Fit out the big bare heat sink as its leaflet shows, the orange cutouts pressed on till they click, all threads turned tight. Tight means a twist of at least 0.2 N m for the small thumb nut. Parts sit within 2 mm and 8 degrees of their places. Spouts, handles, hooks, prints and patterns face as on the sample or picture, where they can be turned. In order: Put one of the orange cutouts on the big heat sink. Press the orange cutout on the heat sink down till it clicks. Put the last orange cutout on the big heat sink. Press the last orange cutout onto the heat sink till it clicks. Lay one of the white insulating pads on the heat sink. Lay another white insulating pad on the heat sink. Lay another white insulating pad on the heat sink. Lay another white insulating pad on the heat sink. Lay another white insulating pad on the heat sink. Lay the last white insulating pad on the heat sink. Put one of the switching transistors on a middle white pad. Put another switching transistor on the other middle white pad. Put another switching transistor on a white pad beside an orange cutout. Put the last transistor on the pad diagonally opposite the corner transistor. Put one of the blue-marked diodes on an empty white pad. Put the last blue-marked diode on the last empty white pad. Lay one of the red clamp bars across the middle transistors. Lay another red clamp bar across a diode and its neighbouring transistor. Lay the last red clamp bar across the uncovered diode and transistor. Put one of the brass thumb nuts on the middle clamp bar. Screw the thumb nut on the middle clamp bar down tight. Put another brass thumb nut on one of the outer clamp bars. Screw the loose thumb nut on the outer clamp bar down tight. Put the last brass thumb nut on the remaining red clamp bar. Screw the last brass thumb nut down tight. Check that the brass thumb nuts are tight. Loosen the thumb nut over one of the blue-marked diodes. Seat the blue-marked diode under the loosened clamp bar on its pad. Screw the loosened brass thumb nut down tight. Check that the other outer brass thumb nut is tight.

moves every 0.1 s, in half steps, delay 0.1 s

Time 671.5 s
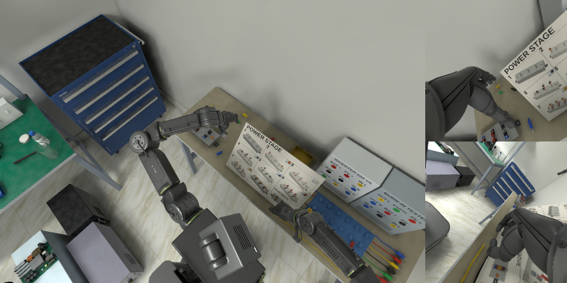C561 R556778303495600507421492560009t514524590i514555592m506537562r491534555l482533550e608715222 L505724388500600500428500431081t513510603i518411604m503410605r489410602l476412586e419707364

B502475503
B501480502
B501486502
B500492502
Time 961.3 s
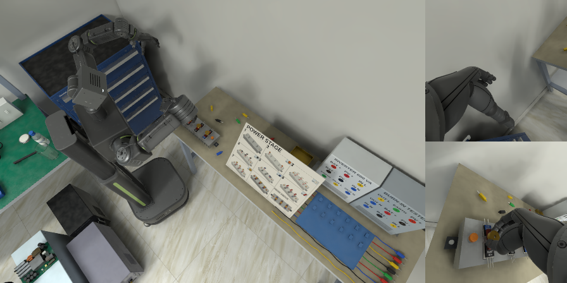C561 R450785445500600500597500523017t515526604i517555605m503554605r490550602l476552592e459692393 L401724524500600499417500444081t513510603i518411604m503410605r489410602l476412586e311707516

R501498498500446500500t498522491i499486495
R501498498502446501500e528514447
R499498496502446501500t499526489i499485495e535530439
R501498496499446502500t500529487i500483494m501491497e541546428
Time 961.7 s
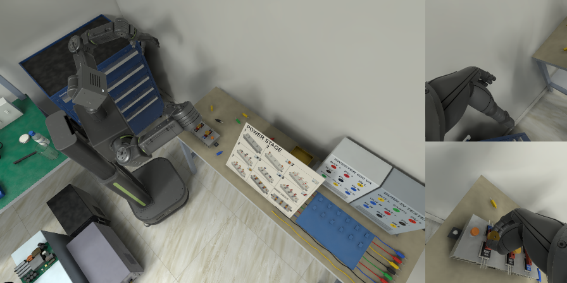C561 R450785445501600500583500556017t514525604i517555605m503555605r490550602l476552592e463693385 L401724524500600499417500444081t513510603i518411604m503410605r489410602l476412586e311707516

R501498496500446500500t499525489i500484495m501492497e540552426
R501498496500442500500t499528487i500482494m501491497
R501500496502422501500t500531485i499481493m501490496e526538418
R501500496499400502500e521536410
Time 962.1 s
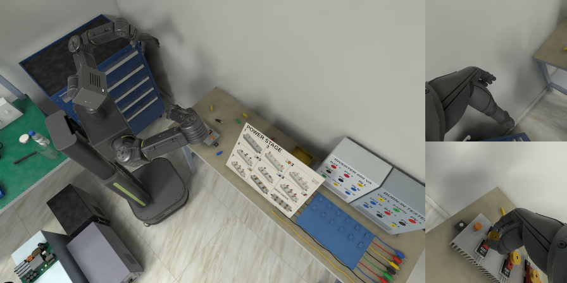C561 R450785445501600499564500577016t514526604i518555605m503555605r490550602l476552592e470700373 L401724524500600499417500444081t513510603i518411604m503410605r489410602l476412586e310707516

R501500496499384502500t500530486e515530419
R500500494499380502500t500528487i500482493e499490463
R501500496501394502500e486454507
R504498499504416501500t500526488i500482493e491472512
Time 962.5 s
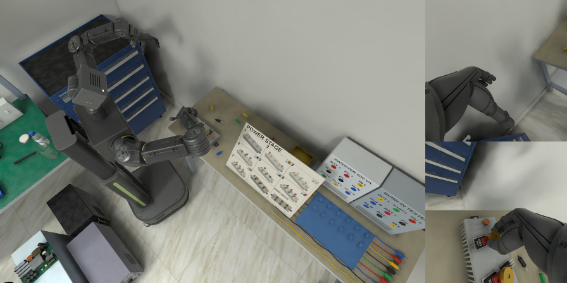C561 R450785444501600498499502600016t513527604i518555605m503556605r490550602l476552592e472704361 L401724524500600499417500444081t513510603i518411604m503410605r489410602l476412586e310707516

R503498503504432501500e508532492
R504498501502438501500t502528487
R502498501499422502500
R502498499499400502500t502530486
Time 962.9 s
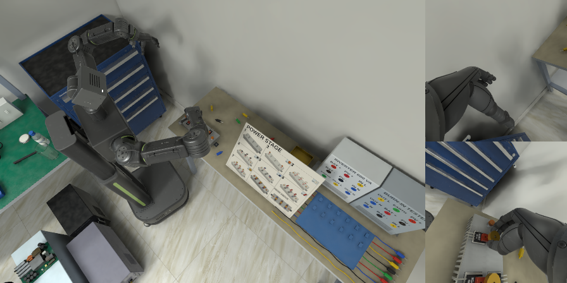C561 R451785444502600500458501591016t513526604i519554605m504555605r490550602l476552592e472705360 L401724524500600500417500444081t513510603i518411604m503410605r489410602l476412586e311707516

R502498501499380504500
R502498501499372504500t501527488i498484494m500490496e501566568
R499498502501398504500t500513496i499492498m500495499
R498498501501438502500t500499500i500499500m500499500
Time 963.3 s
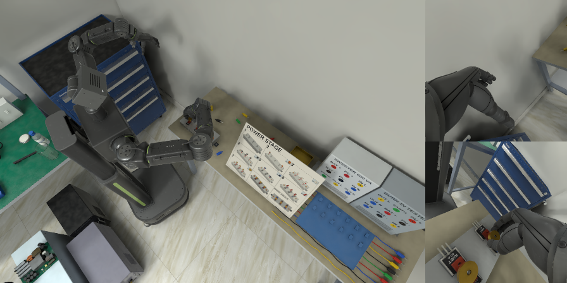C561 R451785444501600499411502545016t513526604i518555605m503556605r490550602l476552592e474721364 L401724524500600500417500444081t513510603i518411604m503410605r489410602l476412586e311707516

Rt499498500i501500500m500501500r500501500l500501500
R498498499t499498500i500501500m500502500r500502500l500502500
Rt498498500i500501500m500503500r500503500l500503500
Rt498497500i500503500m500504500r500505500l500505500
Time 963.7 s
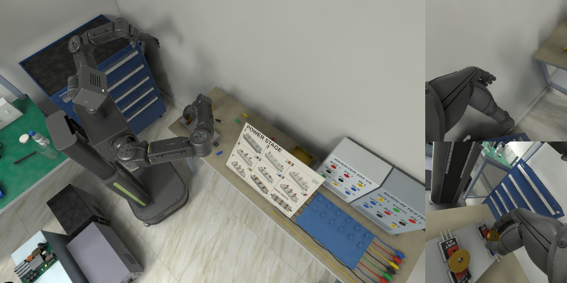C561 R451785444501600500404501528022t514523604i519557606m503557605r490552602l476553592e474723369 L401724524500600499417500444081t513510603i518411604m503410605r489410602l476412586e311707516

Rt498492500i499507499m500506500r500510500l500510500
Rt499494500i499506500m500503500r500510500l500510500
Rt500497500i499502500m500501500r500505500l501506500
Rt500499500i499500500m500501500r500503500l501503500
